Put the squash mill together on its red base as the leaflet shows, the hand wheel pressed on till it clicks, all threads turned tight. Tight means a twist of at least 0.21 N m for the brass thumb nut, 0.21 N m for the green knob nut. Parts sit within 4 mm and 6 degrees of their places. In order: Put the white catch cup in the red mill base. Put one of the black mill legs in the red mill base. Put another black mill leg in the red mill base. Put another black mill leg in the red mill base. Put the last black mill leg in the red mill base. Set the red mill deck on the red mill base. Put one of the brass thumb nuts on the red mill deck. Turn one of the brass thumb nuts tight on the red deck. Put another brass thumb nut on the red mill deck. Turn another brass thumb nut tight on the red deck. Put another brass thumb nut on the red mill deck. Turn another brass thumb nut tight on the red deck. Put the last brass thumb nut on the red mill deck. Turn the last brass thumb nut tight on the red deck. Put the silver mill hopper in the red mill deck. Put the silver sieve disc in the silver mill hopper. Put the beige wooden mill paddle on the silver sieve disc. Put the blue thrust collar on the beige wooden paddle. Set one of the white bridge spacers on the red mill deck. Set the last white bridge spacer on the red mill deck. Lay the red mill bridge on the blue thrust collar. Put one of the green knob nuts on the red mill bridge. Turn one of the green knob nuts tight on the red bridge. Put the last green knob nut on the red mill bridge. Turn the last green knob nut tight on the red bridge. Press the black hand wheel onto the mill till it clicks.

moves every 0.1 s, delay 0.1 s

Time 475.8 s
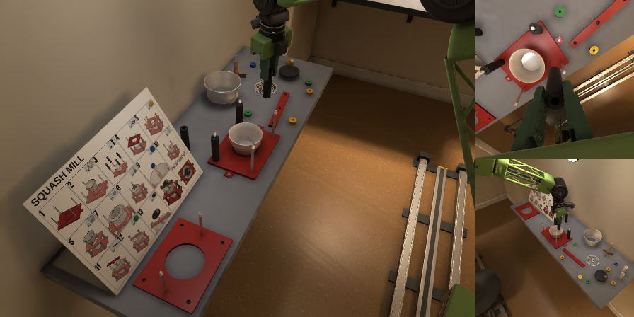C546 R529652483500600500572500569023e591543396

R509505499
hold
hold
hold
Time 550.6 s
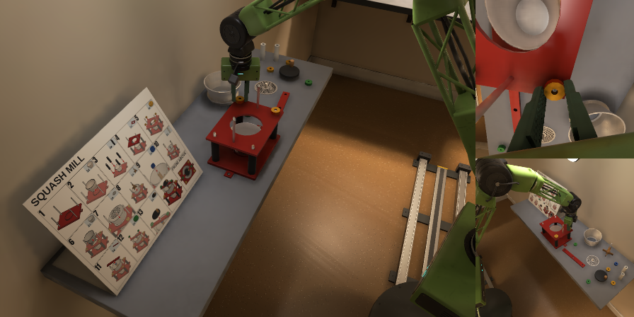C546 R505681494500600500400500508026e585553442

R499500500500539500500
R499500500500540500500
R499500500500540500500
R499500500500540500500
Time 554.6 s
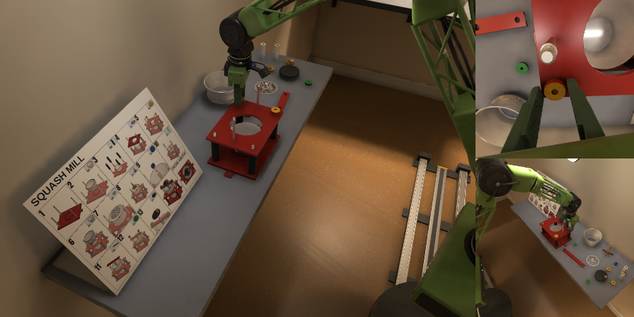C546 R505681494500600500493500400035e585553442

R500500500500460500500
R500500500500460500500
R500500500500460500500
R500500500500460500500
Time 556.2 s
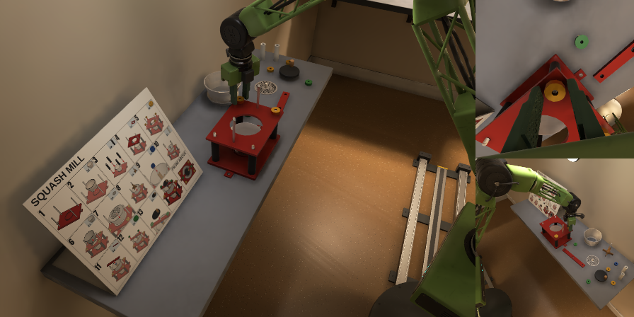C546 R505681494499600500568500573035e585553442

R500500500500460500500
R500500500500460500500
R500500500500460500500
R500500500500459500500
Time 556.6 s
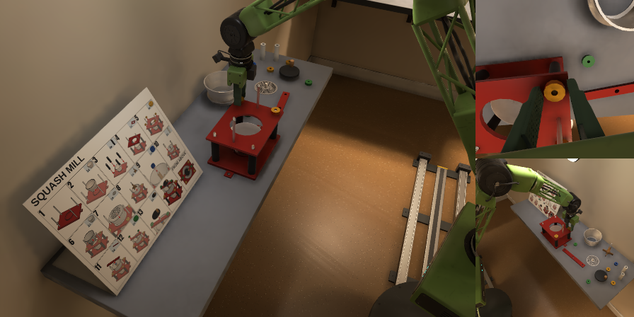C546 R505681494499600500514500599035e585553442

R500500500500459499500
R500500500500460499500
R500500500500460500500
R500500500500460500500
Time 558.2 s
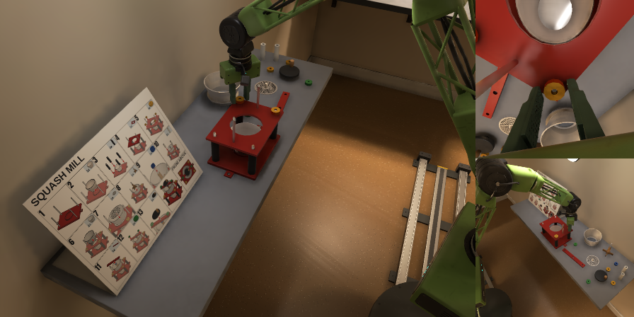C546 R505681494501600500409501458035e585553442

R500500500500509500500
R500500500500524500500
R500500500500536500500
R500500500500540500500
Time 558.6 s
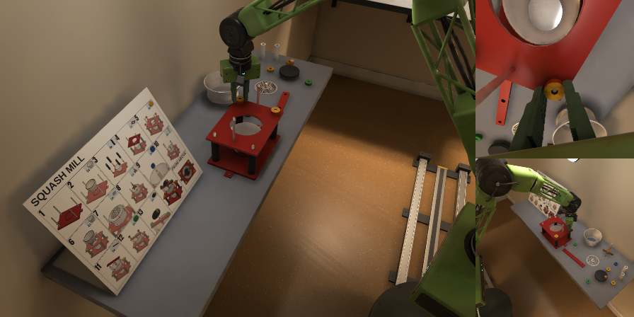C546 R505681494501600500401501489025e585553442

R500500500500540500500
R499500500500540500500
R499500500500541500500
R499500500500541500500
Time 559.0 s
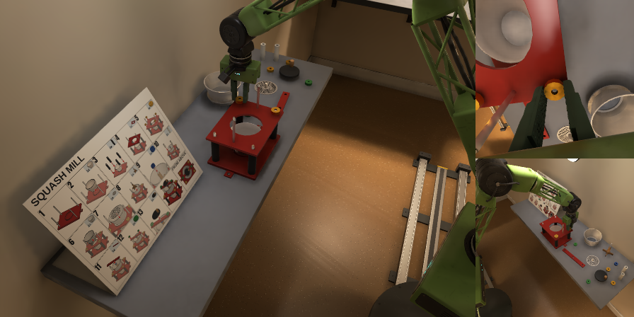C546 R505681494500600500413501548025e585553442

R499500500500540500500
R499500500500540500500
R499500500500540500500
R499500500500540500500
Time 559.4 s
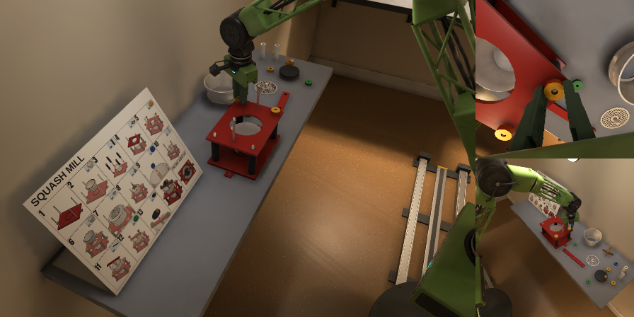C546 R506681494500600499456501590025e585553442

R499500500500541500500
R499500500500541500500
R499500500500540500500
R499500500500540500500
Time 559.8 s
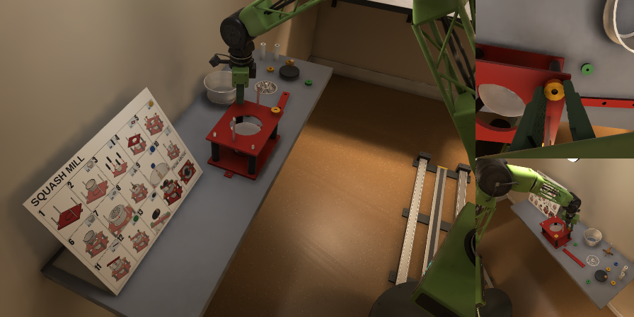C546 R506681494500600500516500599025e585553442

R499500500500540500500
R499500500500541500500
R499500501500541500500
R499500501500540500500
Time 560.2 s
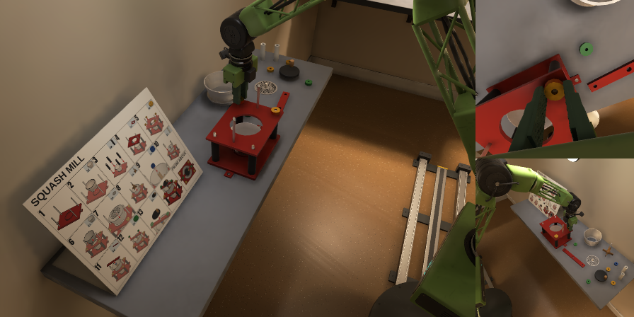C546 R505681494500600500571500571025e585553442

R499500501500540500500
R499500501500540500500
R499500501500540500500
R499500501500541500500
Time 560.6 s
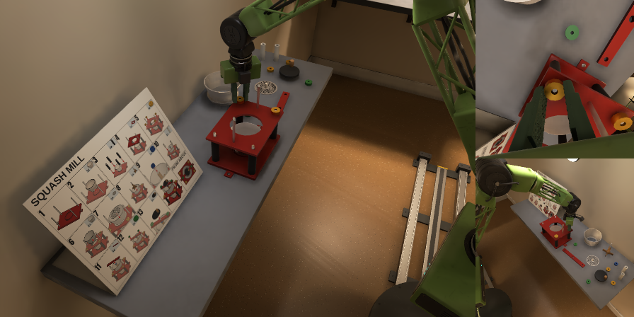C546 R505681494500600500598500518025e585553442

R499500501500541500500
R499500501500540500500
R499500501500540500500
R500500501500540500500
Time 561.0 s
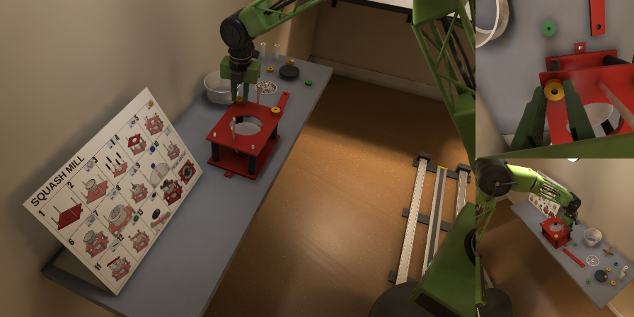C546 R505681494500600500590500457025e585553442

R500500501500541500500
R500500501500541500500
R500500501500540500500
R500500501500540500500
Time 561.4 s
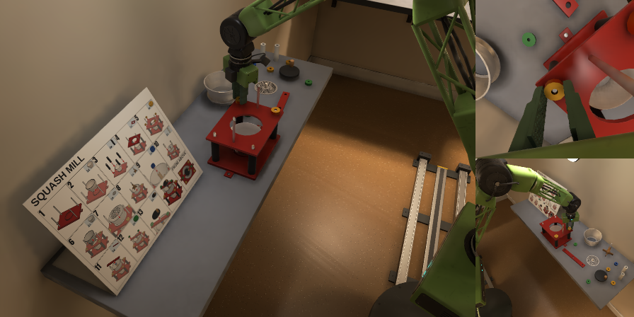C546 R505681494500600500549500413025e585553442

R500500501500540500500
R500500501500541500500
R500500500500541500500
R500500500500539500500
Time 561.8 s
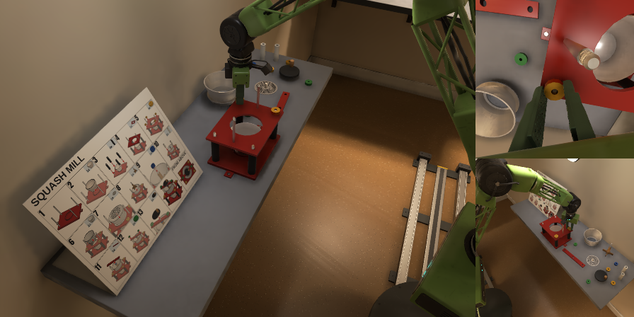C546 R505681494500600500489500401025e585553442

R500500500500526500500
R500500500500510500500
hold
hold
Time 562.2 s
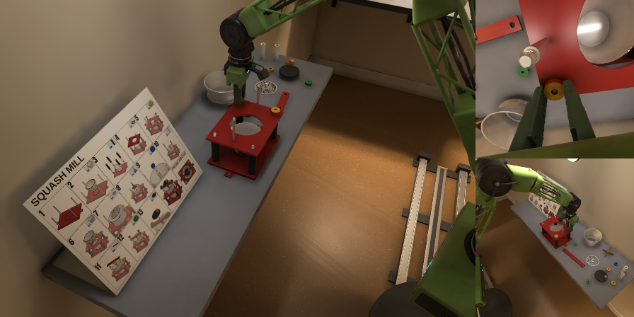C546 R505681494500600500466500406025e585553442

R500500500500500500510
R500500500500496500500
R500500500500483500500
R500500500500469500500
R500500500500462500500
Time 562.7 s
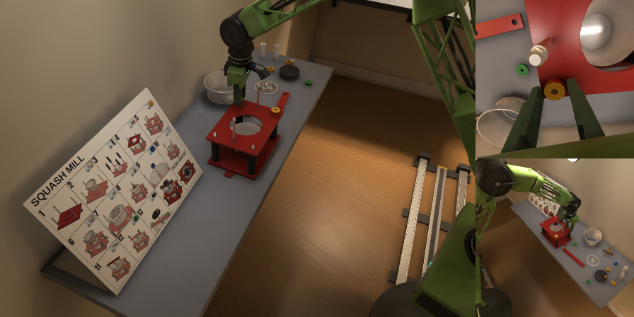C546 R505681494500600500484500401035e585553442

R500500500500461500500
R500500500500461500500
R500500500500460500500
R500500500500460500500
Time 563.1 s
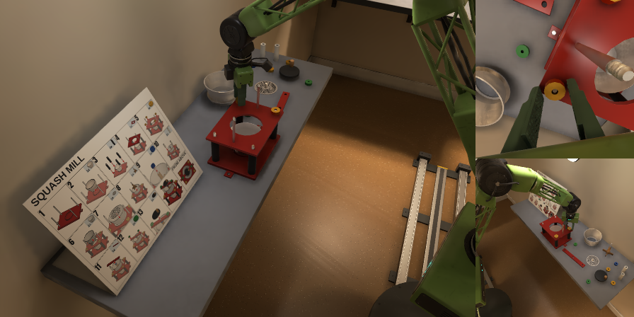C546 R505681494500600500542500409035e585553442

R500500500500461500500
R500500500500461500500
R500500500500460500500
R500500500500460500500
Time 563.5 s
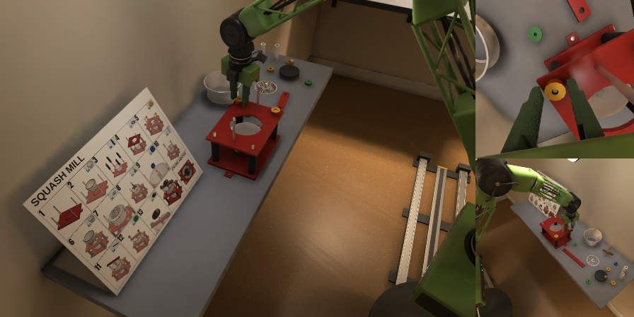C546 R505681494500600500586500449035e585553442

R500500500500461500500
R500500500500461500500
R500500500500460500500
R500500500500460500500
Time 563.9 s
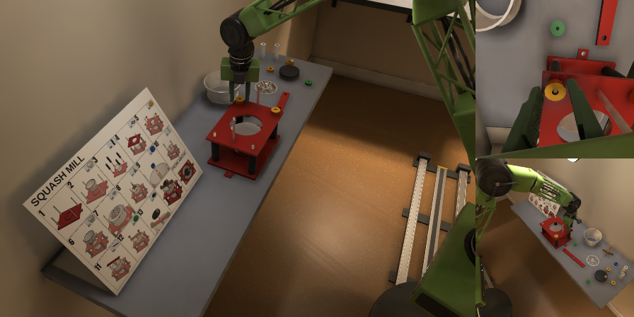C546 R505681494500600500600500507035e585553442

R500500500500461500500
R500500500500461500500
R500500500500460500500
R500500500500460500500
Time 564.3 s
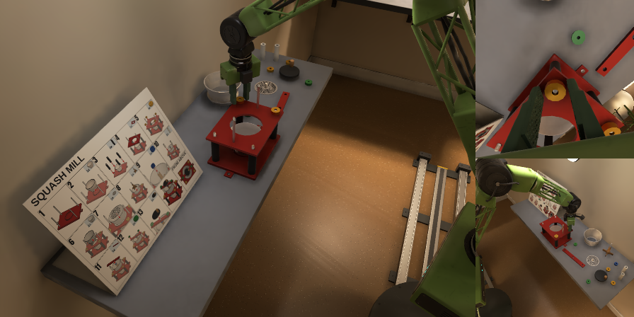C546 R505681494500600500578500563035e585553442

R500500500500461500500
R500500500500461500500
R500500500500460500500
R500500500500460500500
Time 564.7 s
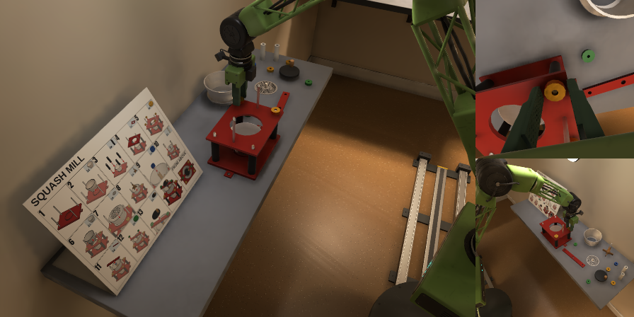C546 R505681494500600500529501596035e585553442

R500500500500461500500
R500500500500461500500
R500500500500463500500
R500500500500478500500
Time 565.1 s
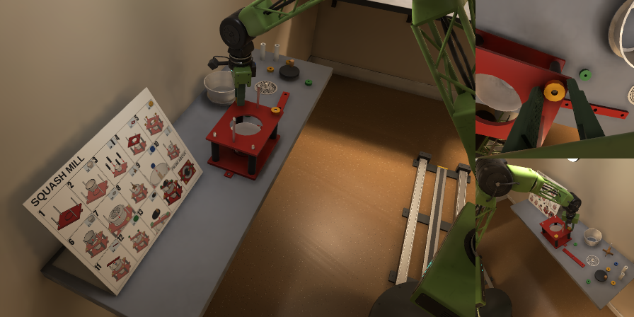C546 R505681494500600499470501595035e585553442

R500500500500494500465
hold
R500500500500504500500
R500500500500517500500
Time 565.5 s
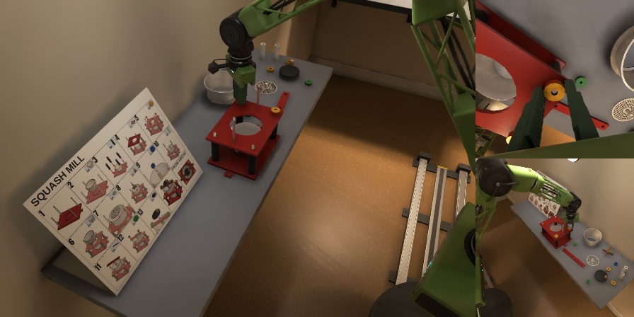C546 R505681494500600499459501591025e585553442

R500500500500530500500
R500500500500536500500
R500500500500539500500
R500500500500540500500
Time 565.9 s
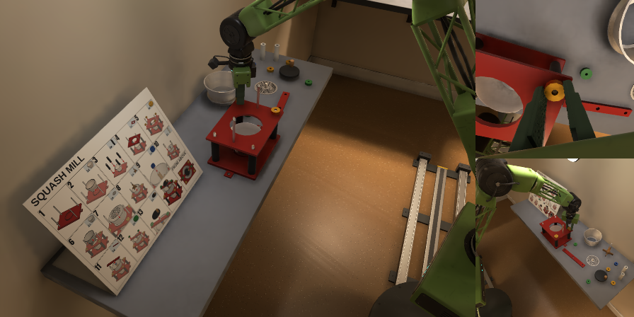C546 R505681494500600499503501600025e585553442

R500500500500539500500
R500500500500539500500
R500500500500539500500
R500500500500539500500
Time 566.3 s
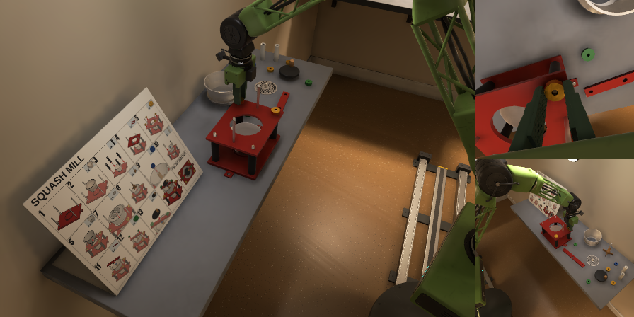C546 R505681494500600500559501581025e585553442

R500500500500540500500
R500500500500540500500
R500500500500539500500
R500500500500539500500
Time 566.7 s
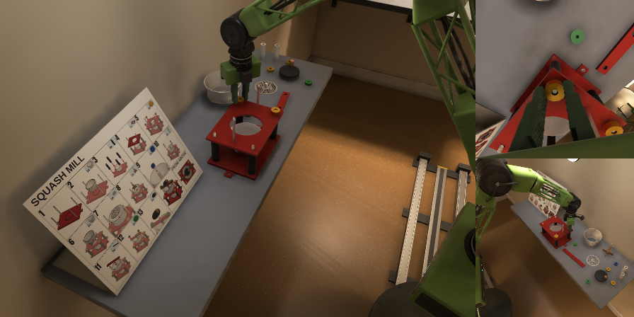C546 R505681494499600500594501533025e585553442

R500500500500540500500
R500500500500540500500
R499500500500539500500
R499500500500539500500
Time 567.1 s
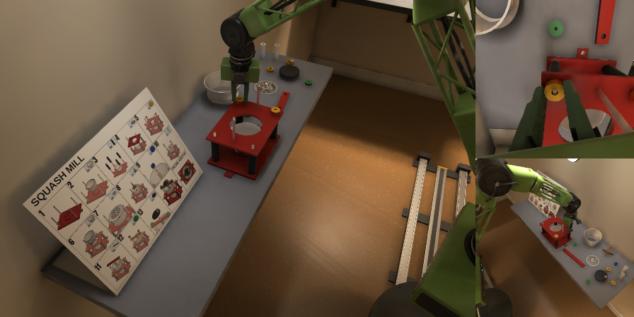C546 R505681494499600500596501474025e585553442

R499500500500537500500
R499500500500524500500
hold
R499500500500503500500
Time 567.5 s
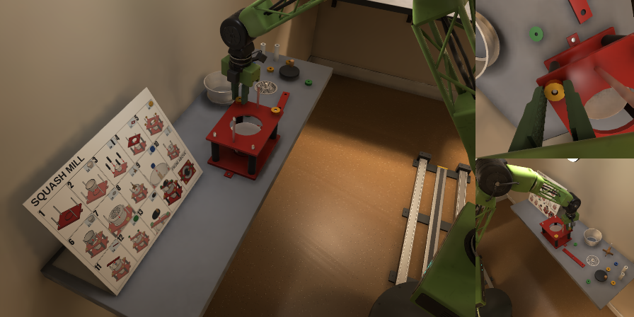C546 R505681494500600500578500437025e585553442

hold
R499500500500502500515
hold
hold
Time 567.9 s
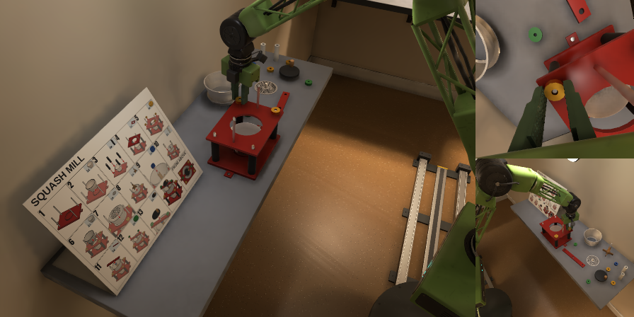C546 R505681494500600500577500436035e585553442

hold
R501499501
R501491501500499500500
R501482503500498500500
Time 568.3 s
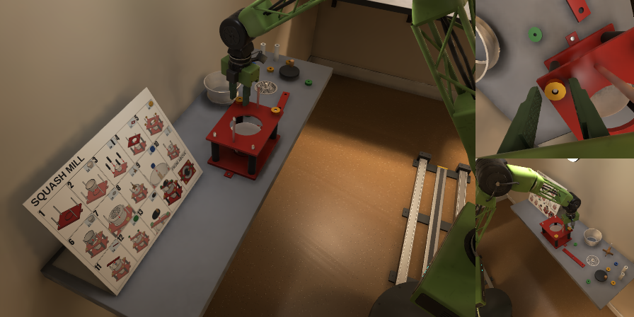C546 R505681495500600500577500436040e586552441

R504478513500492500500
R508479525500484500500
R513486537500477500500
R516493545500472500500
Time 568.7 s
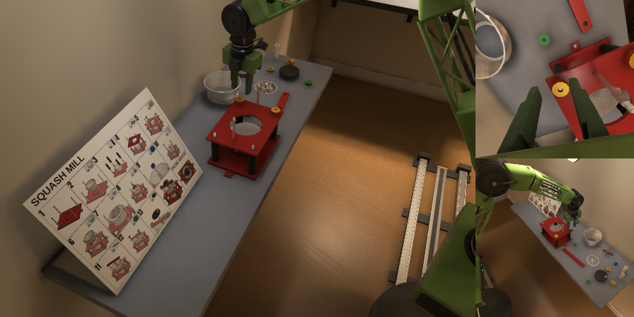C546 R508672502500600501587500450040e590551445

R517499549500469500500
R517501548500469500500
R517504548500469500500
R516508548500469500500
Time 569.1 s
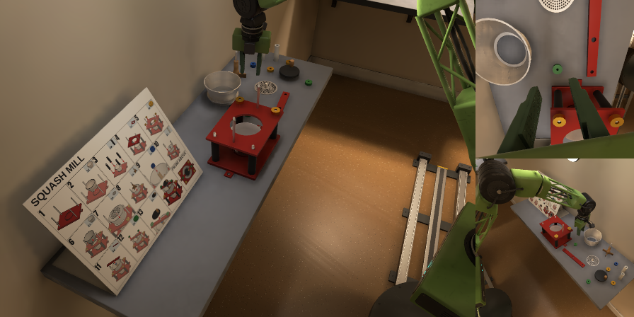C546 R515671523500600500600500494040e593556457

R516511547500470500500
R516514546501471500500
R516518546501471500500
R516519545500471500500
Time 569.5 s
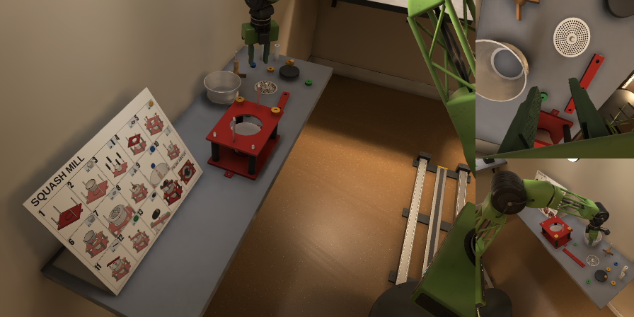C546 R523676544500600500592500539040e594563470

R515522544500472500500
R515525542501473500500
R515526542501473500500
R514526542500474500500
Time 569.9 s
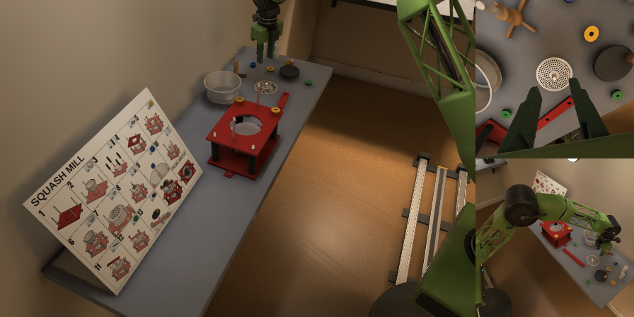C546 R529686563500600500568500573040e595574484

R513524538500476500500
R511520532501479500500
R508514523501485500500
R505509515500491500500
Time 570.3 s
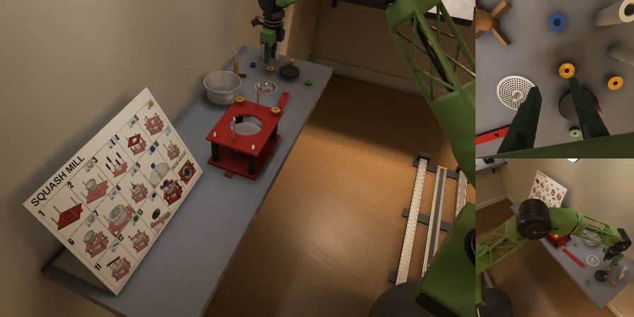C546 R535696578500600500539500592040e596584495

R503504506500496500500
hold
hold
R499500500
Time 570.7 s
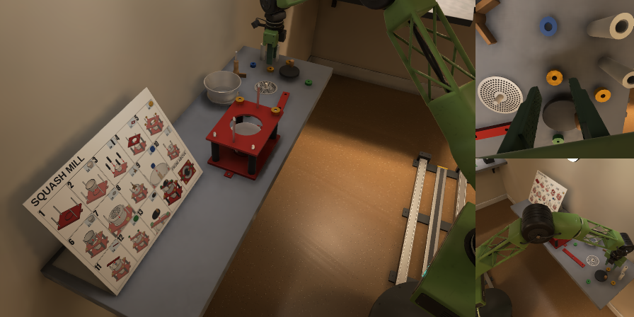C546 R536698581500600500534500594040e596585496

R499501500
R500507500
R500514500501499500500
R500521501
